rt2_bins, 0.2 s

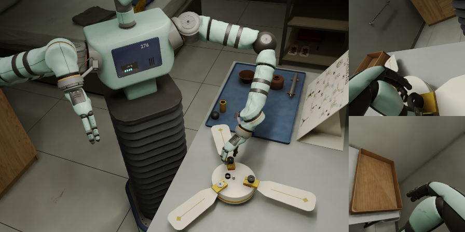R 470 -239 1336, 0 0 -100, 100 0 0, 81, tips 13 -10 103, 18 89 104, 3 90 105. L 419 220 911, 0 0 -100, -26 97 0, 35, tips 12 -16 105, 18 -63 105, 4 -63 105. Base. Camera 1167 -215 1938, -71 21 -67, 37 92 -10

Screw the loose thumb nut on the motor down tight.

0 128 128 128 128 128 128 0 128 128 128 128 128 128 128 128 128 129 129 122 128 128 128 144 128 128 128 128 128 128 128 128 128 128 128 128
